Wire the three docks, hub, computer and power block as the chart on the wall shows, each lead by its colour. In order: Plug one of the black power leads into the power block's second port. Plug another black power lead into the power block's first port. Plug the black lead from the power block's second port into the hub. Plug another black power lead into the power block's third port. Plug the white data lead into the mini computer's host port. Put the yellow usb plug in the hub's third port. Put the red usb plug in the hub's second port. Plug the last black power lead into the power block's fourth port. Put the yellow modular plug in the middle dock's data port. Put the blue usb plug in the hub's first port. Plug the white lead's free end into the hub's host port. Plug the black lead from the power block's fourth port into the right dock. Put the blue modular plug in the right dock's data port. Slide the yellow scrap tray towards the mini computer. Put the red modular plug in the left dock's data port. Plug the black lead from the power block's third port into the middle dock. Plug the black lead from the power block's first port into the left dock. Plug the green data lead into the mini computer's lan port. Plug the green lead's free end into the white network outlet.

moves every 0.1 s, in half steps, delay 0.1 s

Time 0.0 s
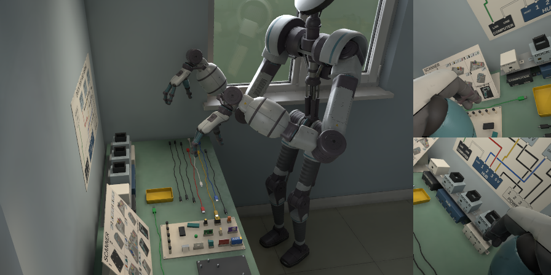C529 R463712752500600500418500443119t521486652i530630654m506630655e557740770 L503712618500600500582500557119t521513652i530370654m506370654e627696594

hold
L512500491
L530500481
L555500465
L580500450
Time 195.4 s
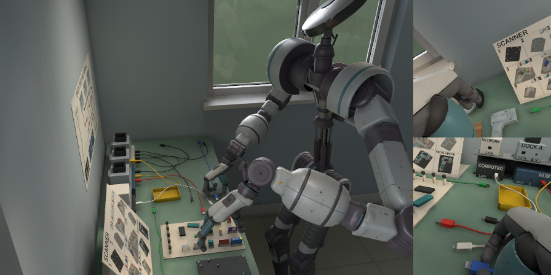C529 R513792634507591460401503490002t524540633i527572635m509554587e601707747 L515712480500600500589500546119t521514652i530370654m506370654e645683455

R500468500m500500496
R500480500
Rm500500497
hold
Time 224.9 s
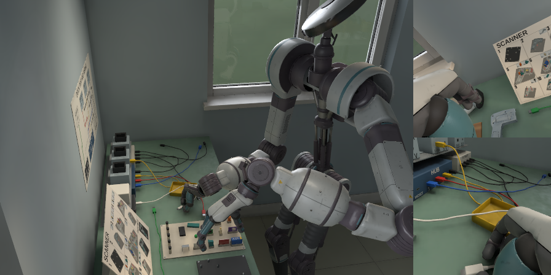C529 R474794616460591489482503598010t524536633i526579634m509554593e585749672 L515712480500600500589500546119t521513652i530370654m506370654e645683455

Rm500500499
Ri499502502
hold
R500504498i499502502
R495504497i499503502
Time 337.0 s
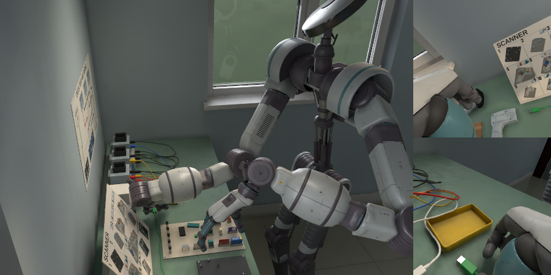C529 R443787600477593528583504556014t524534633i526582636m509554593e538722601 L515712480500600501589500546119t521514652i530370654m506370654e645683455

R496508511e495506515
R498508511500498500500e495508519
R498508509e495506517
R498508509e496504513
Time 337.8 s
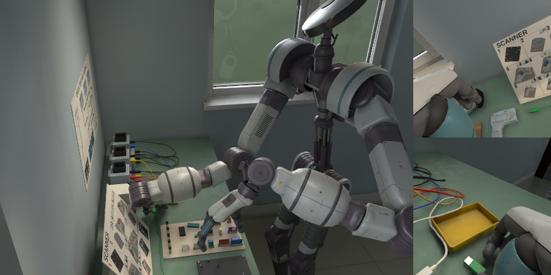C529 R442790604476593528582504557014t524534633i526582636m509554593e537724606 L515712480500600501589500546119t521514652i530370654m506370654e645683455

R498508509e496504513
R497510507e494502511
R497512507e494502509
R495510505e493500507
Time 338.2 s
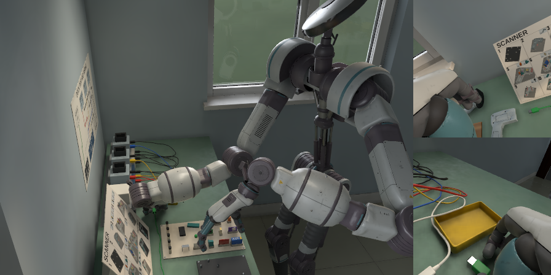C529 R441792606476593528582504557014t524534633i526582636m509554593e536725609 L515712480500600501589500546119t521514652i530370654m506370654e645683455

R497510505e494500509
R499512504e494502511
R499510504e494502511
Re497502507
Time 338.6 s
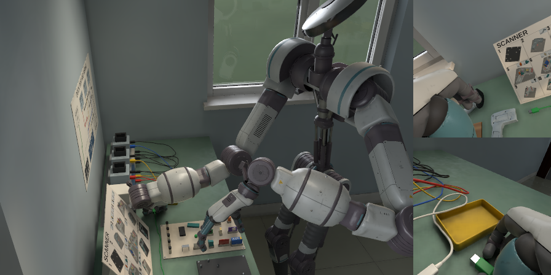C529 R440794607476593528582504557014t524534633i526582635m509554593e534725611 L515712480500600500589500546119t521513652i530370654m506370654e645683455

R500500500i500501500
R500498498
hold
hold
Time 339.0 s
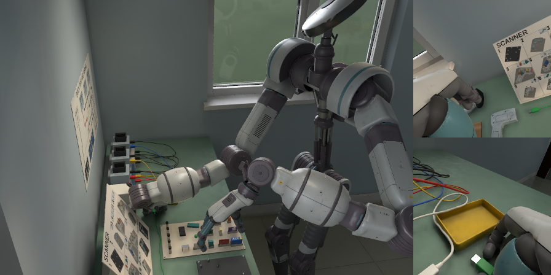C529 R440794607476593528582504557014t524534633i526582635m509554593e534725612 L515712480500600501589500546119t521514652i530370654m506370654e645683455

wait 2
R500502500t500502500i500499500
Rt500505500i500495500
R500502500
Ri501496500
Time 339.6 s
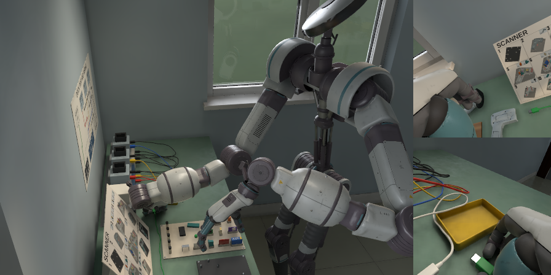C529 R440794607476593528582504557011t524536633i526581635m509554593e534725611 L515712480500600500589500546119t521514652i530370654m506370654e645683455

Ri501495500
Rt500501500
Rt500502500i500495500
Rt500501499i500498499
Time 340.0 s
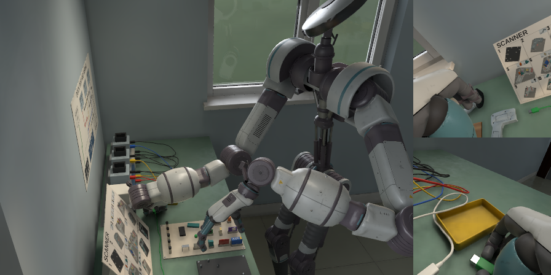C529 R440794607476593528582504557005t524539633i527575635m509554593e534725611 L515712480500600500589500546119t521514652i530370654m506370654e645683455

R500494500t501508496i501493496m500500497
R500486500t502514493i503487493m500499496
R500476500t502515493i503486493e508498488
R500472500t502513495i502488494m500500496e512494475
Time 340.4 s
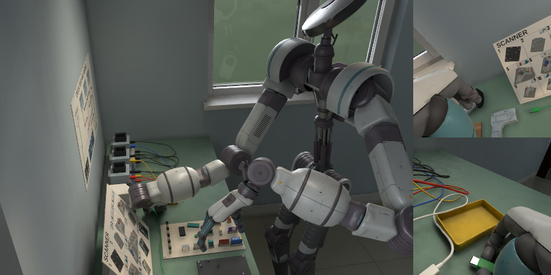C529 R440793607476593528582504557002t524541632i527573634m509554590e534725611 L515712480500600501589500546119t521514652i530370654m506370654e645683455

R500468500t501508497i500492496m500500496e514492467
R500470500m500500496e513492469
R500480500t502510496i502490495m500500496e508494478
Rt502509497m500500496
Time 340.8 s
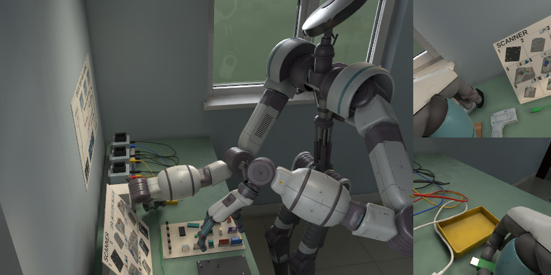C529 R440787607476593527582504557002t524541632i527573635m509554585e537724606 L515712480500600501589500546119t521514652i530370654m506370654e645683455

Rt502506498i501493497m500500496
Rm500501497
Rm500501498
Rm500502498
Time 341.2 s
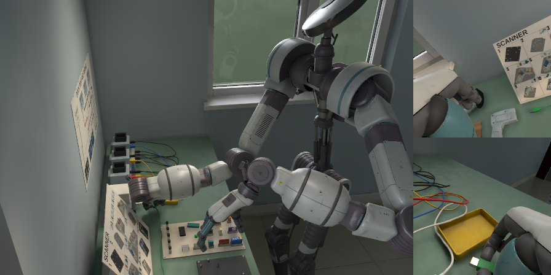C529 R440786607476593528582504557002t524541632i527573635m509554580e537723605 L515712480500600500589500546119t521514652i530370654m506370654e645683455

hold
R502502500
hold
hold
hold
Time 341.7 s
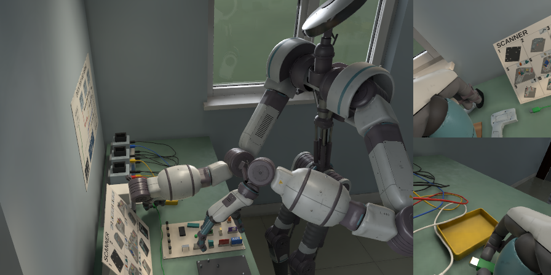C529 R441786607476593528582504557003t524541632i527573635m509556578e538723605 L515712480500600500589500546119t521514652i530370654m506370654e645683455

R498498498500492500500e504508511
R495496497500480498500e508518523
R493496495500466498500e513528540
R490496492502458498500e514534556
R488496492502452498500t502507497i502492496e511536571
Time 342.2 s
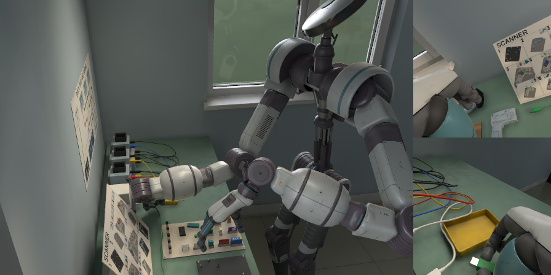C529 R440786606474593525574503567003t524541632i527573635m509556578e539727609 L515712480500600501589500546119t521513652i530370654m506370654e645683455

R488498492502448498500t502509496i502491495e507536582
R488500492502446498500t502511496i502489494e507532582
R488500492502448498500t502513495i502488493e511526571
R489506494502448498500t502514494i502486492e513524569
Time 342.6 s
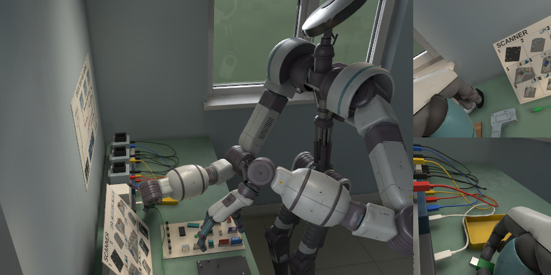C529 R437785603468593517546500589003t524541632i527573635m509556578e540733624 L515712480500600501589500546119t521513652i530370654m506370654e645683455

R486508492500446500500t502516493i503484491e511522571
R485510495500446500500e511520571
R485510497500448500500t503517493i504483491e512518567
R487512498502454500500e511514559
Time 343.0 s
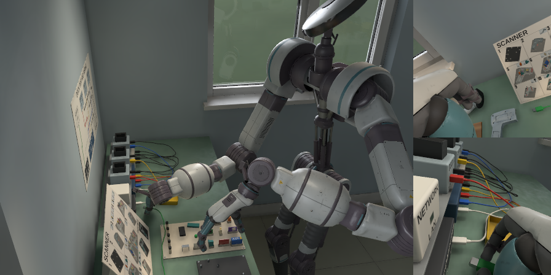C529 R434786601465593506511498599002t524541633i527573635m509556578e542737638 L515712480500600501589500546119t521514652i530370654m506370654e645683455

R489508496500462500500e507510552
R489506498500470500500
R493504497500478500500
R496502501
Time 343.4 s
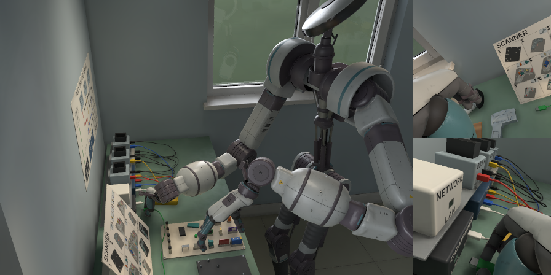C529 R432788600465594497483497599002t524541633i527572635m509556578e544739648 L515712480500600501589500546119t521514652i530370654m506370654e645683455

R500500500498496502500t503514494i503486492
R500500500t502509496i502490494m500500499
Rt502507497i501492495
hold
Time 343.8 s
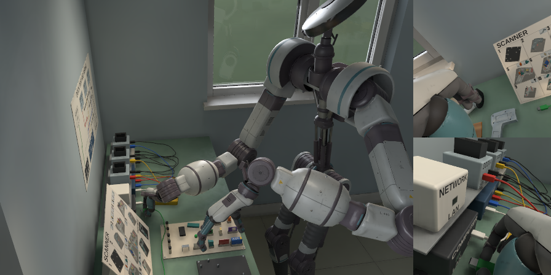C529 R432789600465594496478497598002t524542633i528572635m509556578e544740650 L515712480500600501589500546119t521513652i530370654m506370654e645683455

Ri501492496
hold
R496500499
R485500497
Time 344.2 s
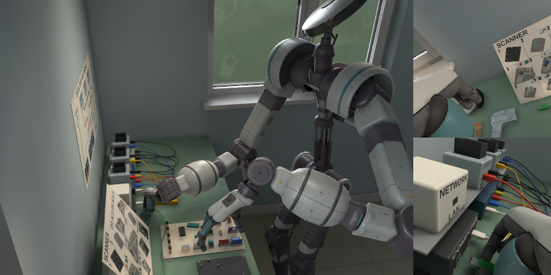C529 R431789600465593495478497598003t524541633i527572635m509556578e544740650 L515712480500600500589500546119t521514652i530370654m506370654e645683455

R479500494500498500500
R479500494
R485500497
R487498498
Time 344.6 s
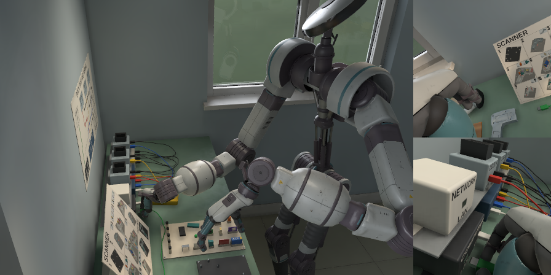C529 R428789599465593495477497597003t524541633i527572635m509556578e542739648 L515712480500600500589500546119t521514652i530370654m506370654e645683455

R492500499
R494500499
R495500497
Rt502508497i502491495m500500501
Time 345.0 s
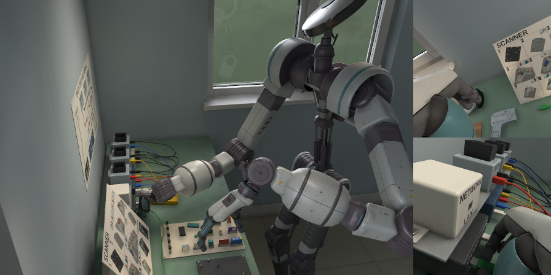C529 R426789599465593495478497597003t524541633i527573635m509556578e541738647 L515712480500600500589500546119t521514652i530370654m506370654e645683455

R498500498t502510496i502489494
Rt502512495i502487493
Rt502514494i503486492
R495500497t502516493i503484491
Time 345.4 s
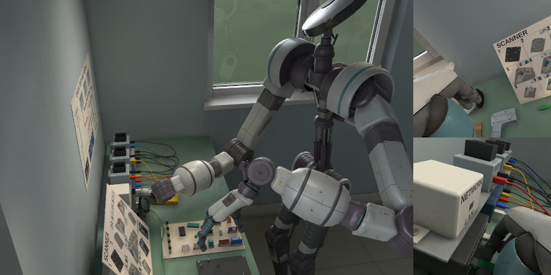C529 R426789599465593495478497597003t524541633i527573635m509556578e540738647 L515712480500600500589500546119t521514652i530370654m506370654e645683455

R489500496t503517493i504483490
R484498493
R480500491
R482500493
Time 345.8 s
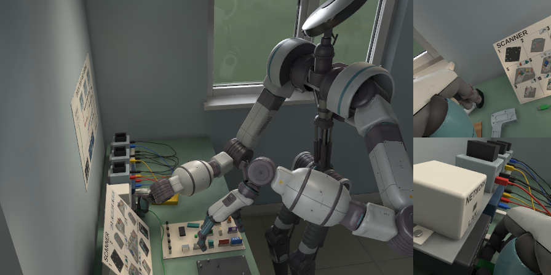C529 R424789599465594495478497597002t524542633i527573635m509556578e539737646 L515712480500600500589500546119t521513652i530370654m506370654e645683455

hold
hold
hold
hold
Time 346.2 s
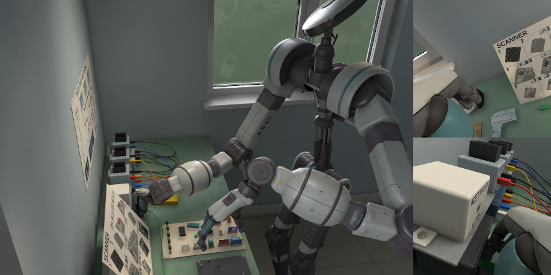C529 R423789598465593495478497597002t524542633i527573635m509556578e539737646 L515712480500600500589500546119t521514652i530370654m506370654e645683455

R498500498500500500500t502508496i502490495
R502500502t499500500i500499500
Rt500499500i500501500
hold
R511500502t500499500i500501500
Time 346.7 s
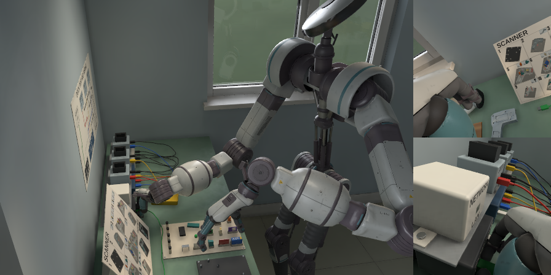C529 R423789598464593495478497597004t524541633i527574636m509556578e539737646 L515712480500600500589500546119t521514652i530370654m506370654e645683455

R521496504t500499500
R536488506t500495500i499505499m500500501
R540480507t500493500i499507499m500499506e525512524
R540478507t500495500m500500507e520510523
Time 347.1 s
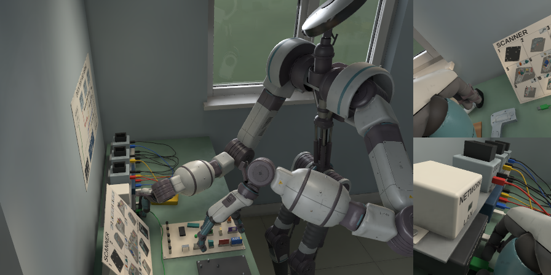C529 R427788599465593495478497597007t524539633i526576636m509556579e542739648 L515712480500600501589500546119t521514652i530370654m506370654e645683455

R531478504t501499500i500502500m500500507
R525484504m500500507
R516486501i500499500m500499506
R510492500t500501500m500499505
